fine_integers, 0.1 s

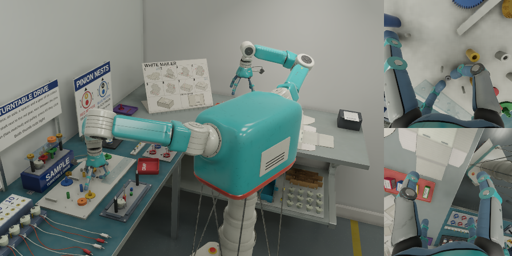R 341 -375 243, 1 1 -100, 0 100 1, 126, tips 0 -73 123, 72 0 123, 0 72 123, -72 0 123. L 460 431 -1, 0 0 -100, 85 53 0, 16, tips 0 15 111, 96 0 108, 0 -15 111, -96 0 109. Base. Camera -705 1066 925, 62 -64 -46, -70 -71 5
34052,-37468,24315,5,31341,222,12610,0,-7256,12322,7237,0,12328,0,7238,12328,-7238,0,12328,46014,43053,-96,-15295,-27431,2,1622,0,1470,11080,9641,0,10819,0,-1492,11075,-9601,0,10858,0,0,0

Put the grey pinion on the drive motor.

34068,-37455,24317,4,31343,220,12610,0,-7253,12323,7235,0,12329,0,7235,12329,-7235,0,12329,46022,43070,-147,-15294,-27433,0,923,0,1170,10880,9146,0,11212,0,-992,10775,-9107,0,11250,4,1,-2
